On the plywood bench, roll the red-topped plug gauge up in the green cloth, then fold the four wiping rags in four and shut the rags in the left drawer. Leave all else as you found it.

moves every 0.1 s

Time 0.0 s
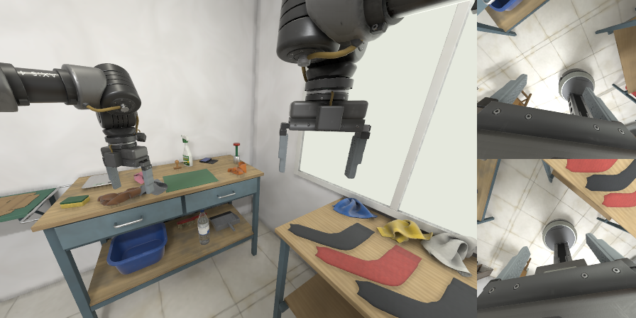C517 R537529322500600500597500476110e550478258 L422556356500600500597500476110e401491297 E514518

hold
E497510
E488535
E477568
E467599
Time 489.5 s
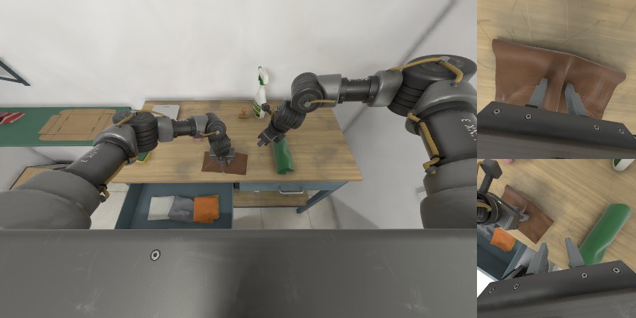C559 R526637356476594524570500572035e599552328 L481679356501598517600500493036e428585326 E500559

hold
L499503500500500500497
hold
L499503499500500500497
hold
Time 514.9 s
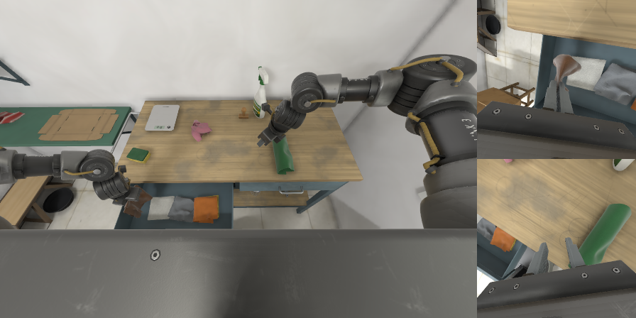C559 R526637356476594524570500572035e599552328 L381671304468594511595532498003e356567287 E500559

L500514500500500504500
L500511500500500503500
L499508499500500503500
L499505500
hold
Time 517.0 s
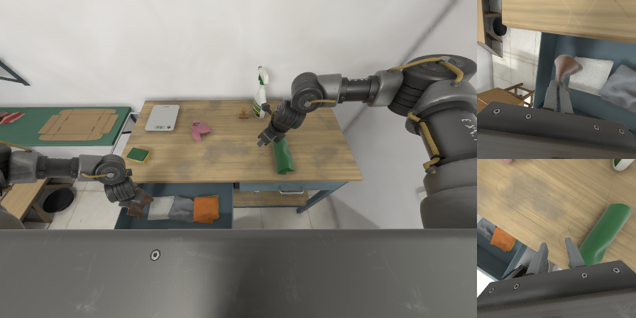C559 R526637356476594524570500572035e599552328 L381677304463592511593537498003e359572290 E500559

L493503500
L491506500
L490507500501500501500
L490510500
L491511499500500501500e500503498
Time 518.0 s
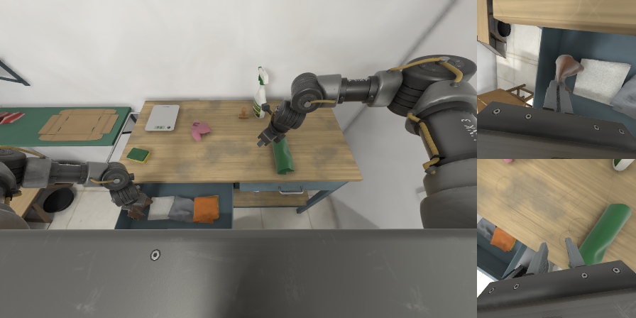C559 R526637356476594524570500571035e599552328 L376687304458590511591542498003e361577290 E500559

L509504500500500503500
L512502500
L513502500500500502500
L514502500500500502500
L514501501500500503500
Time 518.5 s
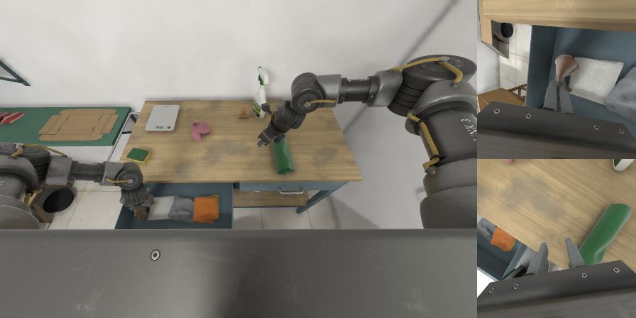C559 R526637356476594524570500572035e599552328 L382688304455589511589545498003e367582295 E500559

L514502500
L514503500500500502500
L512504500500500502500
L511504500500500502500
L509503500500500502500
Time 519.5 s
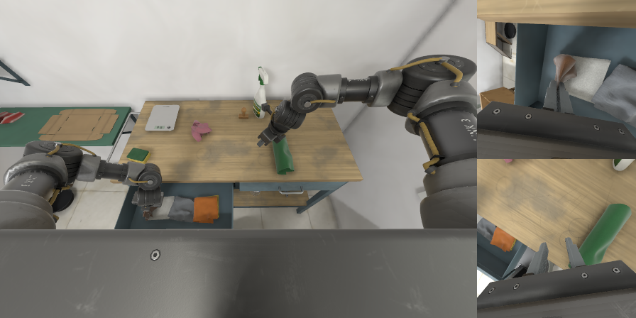C559 R526637356476594524570500572035e599552328 L390691305451587511587549498003e378590302 E500559

hold
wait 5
L499498500
L499497500
L498495500500500499500
L498493499
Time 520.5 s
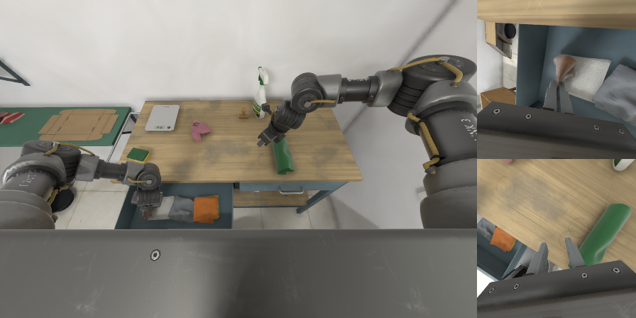C559 R526637356476594524570500572035e599552328 L389690305452587511587549498003e377589302 E500559

L498490500500500497500
L499488500500500496500
L500485501500500494500
L503483500500500492500
L508480500500500489500
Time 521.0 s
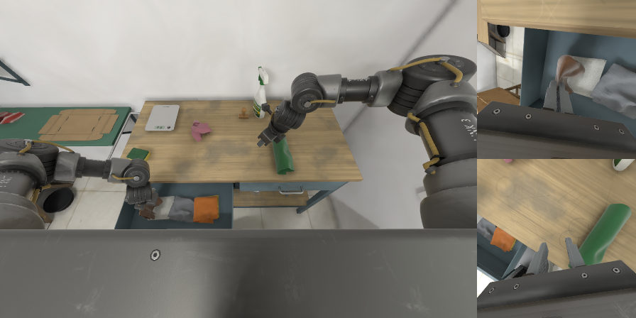C559 R526637356476594524570500572035e599552328 L389684305459591511591541498003e369582298 E500559

L512478500500500487500
L518480500501500485500
L522485500501500483500
L528490500501500483500
L532494501501500483500
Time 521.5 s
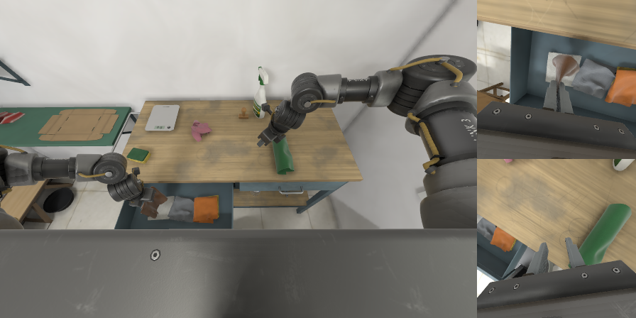C559 R526637356476594524570500572035e599552328 L399675305484598512599517498003e358573288 E500559

L534497500501500484500
L534498500500501484500e495499491
L534498501500500485500
L534499501501500486500
L533500500501500486500
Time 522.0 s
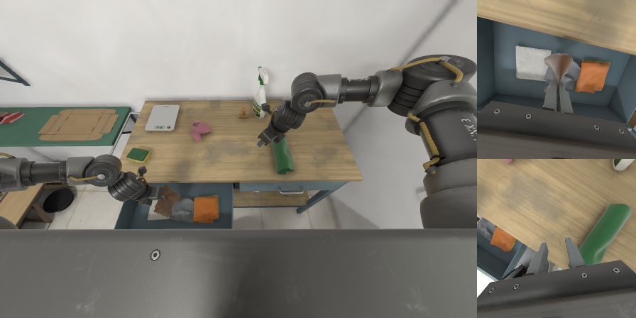C559 R526637356476594524570500572035e599552328 L416674305509599513600491498003e356573284 E500559

L532501499500500486500
L531502499500500486500
L530504499500500487500
L527505499500500488500
L523506499500500490500
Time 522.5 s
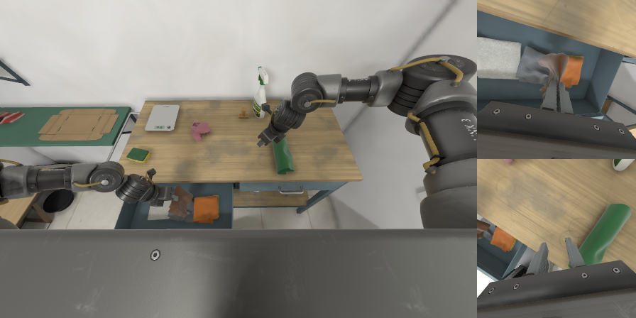C559 R526637356476594524570500572035e599552328 L431675305531594513595469498003e356578282 E500559

L519506499499500492500e503507501
L515505499500500494500e503505502
L511503500500500496500
L507502499500500497500
hold
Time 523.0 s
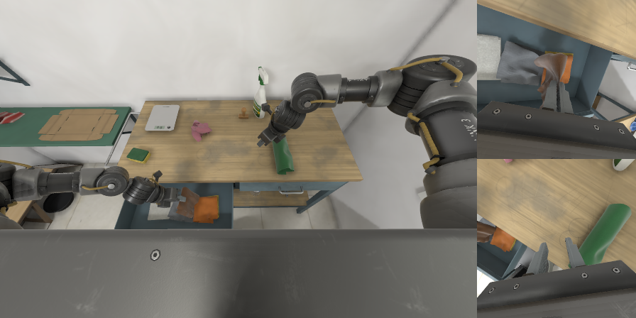C559 R526637356476594524570500572035e599552328 L438678305540591513592460498003e358581282 E500559

L501500499
hold
hold
hold
hold
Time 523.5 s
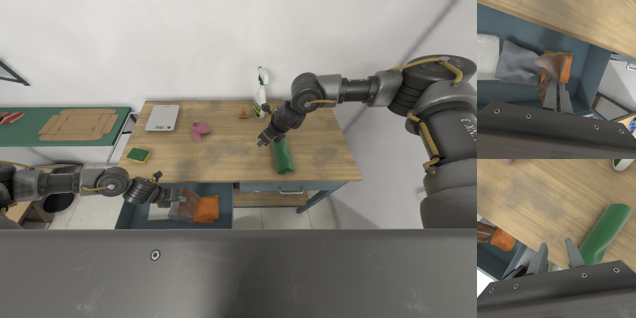C559 R526637356476594524570500572035e599552328 L438678305540591513591460498003e358581282 E500559

hold
hold
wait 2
L501501500
L501502500500500499500
L502504499
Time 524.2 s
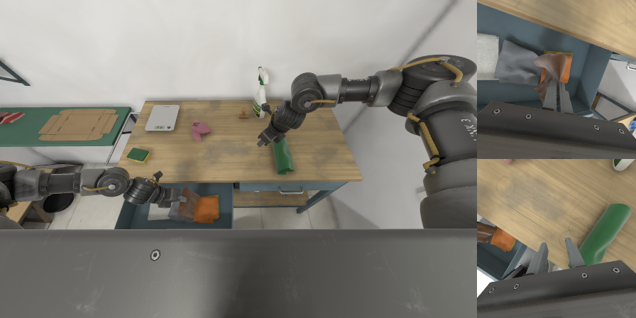C559 R526637356476594524570500572035e599552328 L439678305541591513591459498003e358582282 E500559

L503506499500500499500
L504509499500500498500
L504511499
L504512499500500497500
L502512500500500497500
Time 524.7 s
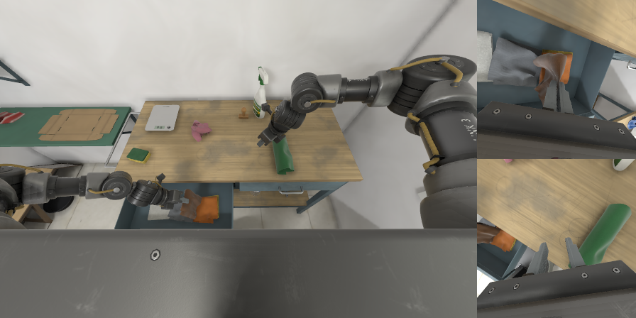C559 R526637356476594524570500572035e599552328 L440683304543589513590457498003e359585282 E500559

L499511500500500496500
L496510499500500496500
L492508500500500496500
L488506500
L486504500500500498500
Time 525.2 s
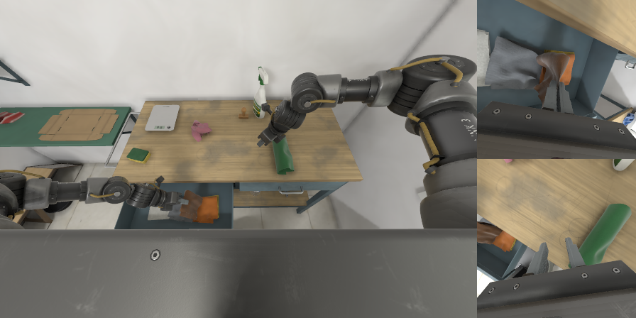C559 R526637356476594524570500572035e599552328 L438687304548587512587451498003e358587279 E500559

L486503499
L485503499500500498500
L486503500500500498500
L486504500500500498500
L486505500500500498500
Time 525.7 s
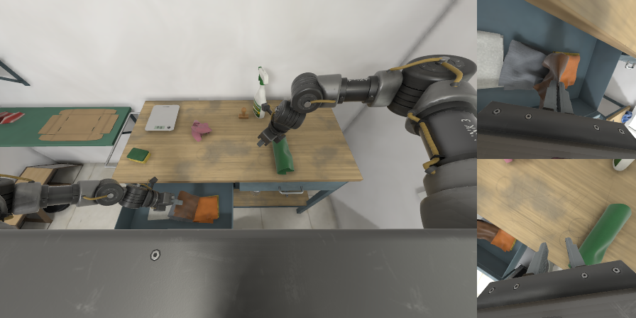C559 R526637356476594524570500572035e599552328 L430689304551585512586449498003e356585275 E500559

L487506499500500497500
L488507500
L489507499500500498500
L490507499500499498500
L492506500500499498500
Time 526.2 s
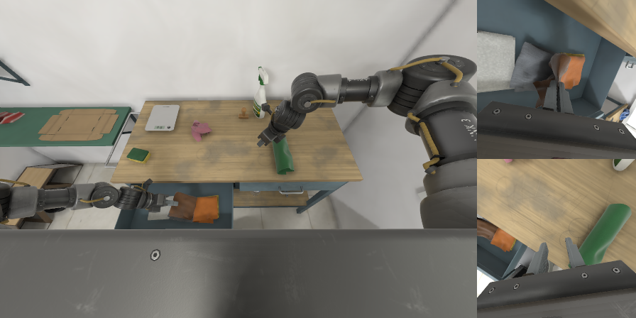C559 R526637356476594524570500572035e599552328 L424693304554583512584445499003e355585272 E500559

L494505500
L496503500
L498502500500500499500
L499501500
hold
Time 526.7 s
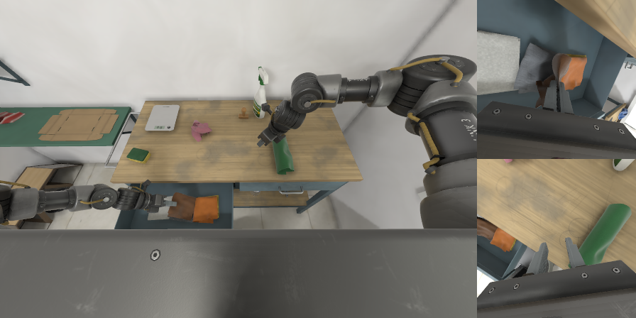C559 R526637356476594524570500572035e599552328 L423694304556582513583444499003e355586272 E500559

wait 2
L500500500
L499501500
L497503500
L495504500500501499500e501499503
L493505500500501498500
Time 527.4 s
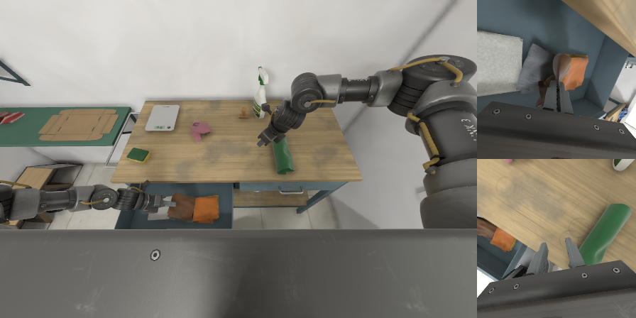C559 R526637356476594524570500572035e599552328 L421696304557582512582443498003e355586272 E500559

L491506500499500498500
L491508499499500498500
L490509500499500498500
L490509500500501497500
L490509500500501497500
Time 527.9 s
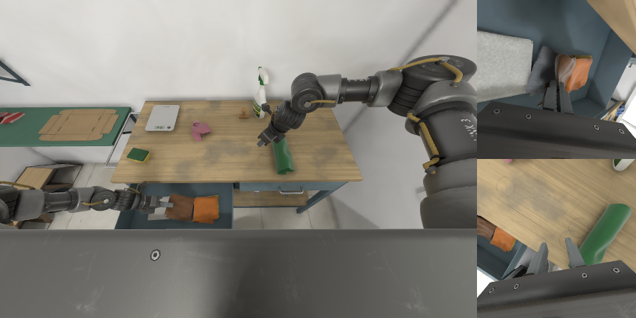C559 R526637356476594524570500572035e599552328 L416700304560579511580440498003e356588272 E500559

L490510500500500498500
L491510499500500498500
L491510499500500497500
L492510500500500497500
L493509500
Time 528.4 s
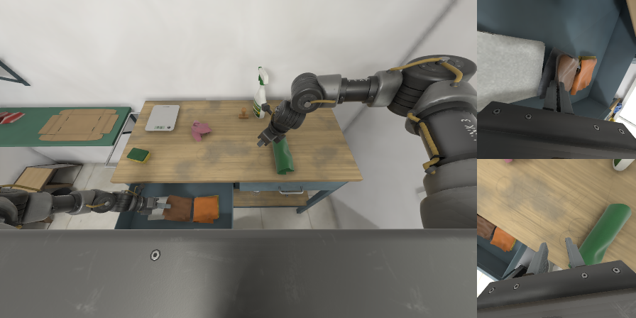C559 R526637356476594524570500572035e599552328 L412705304563577511577436498003e358592272 E500559

L494508500500500498500
L495507500
L496506500
L497504500500500499500
L498502500
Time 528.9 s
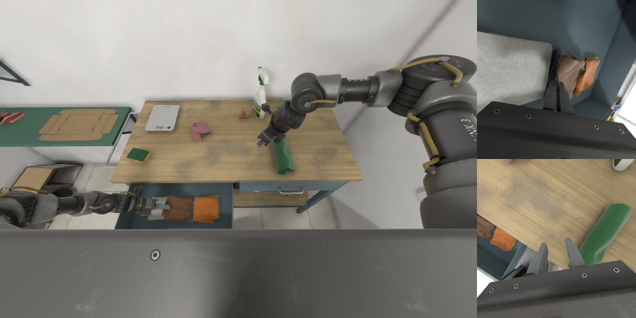C559 R526637356476594524570500572035e599552328 L409708304565575511576435498003e360594272 E500559

L499501500
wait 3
L500499500500500500510
L500499500500500500505
L500499500500500500509
L500499500
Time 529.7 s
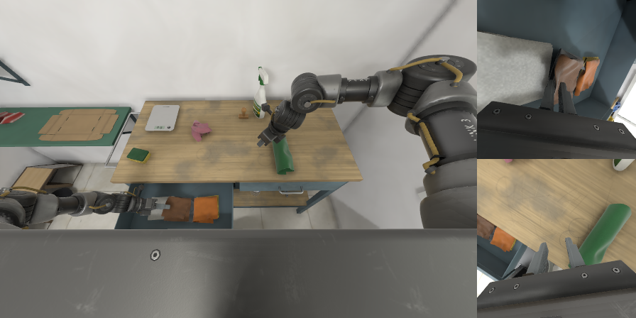C559 R526637356476594524570500572035e599552328 L409708304565575511576435498007e360595272 E500559

L500498500500500500509
L500498500
L499498500
L496497500
L493497500500500501500
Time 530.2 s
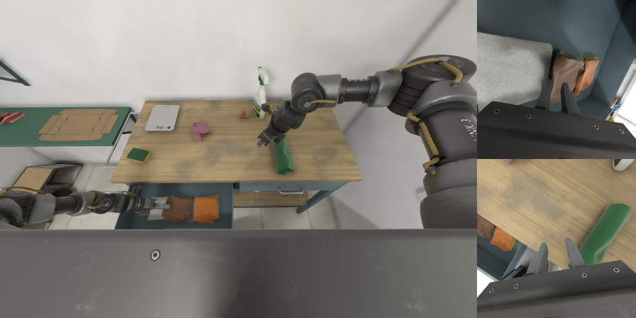C559 R526637356476594524570500572035e599552328 L408707304565575511576435498018e359594271 E500559

L489498500500500502500
L487498499500500503500
L488495499500500504500
L490492500500500505505
L493485500500500507500
